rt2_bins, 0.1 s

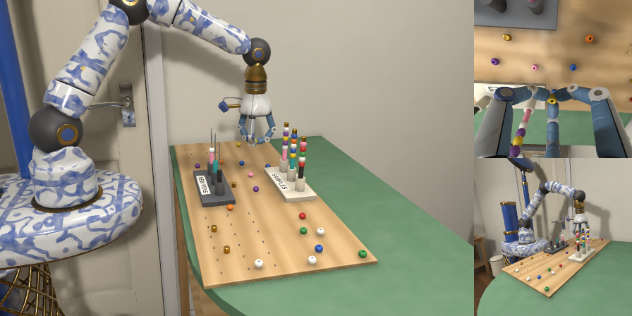R 548 83 89, 1 0 -100, 46 89 0, 10, tips 0 -14 132, 11 6 132, -12 7 132. Base. Camera 275 -876 446, 21 90 -37, 97 -22 1

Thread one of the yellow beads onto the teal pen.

0 115 119 139 128 128 126 255 128 128 128 128 128 128 128 128 128 128 128 128
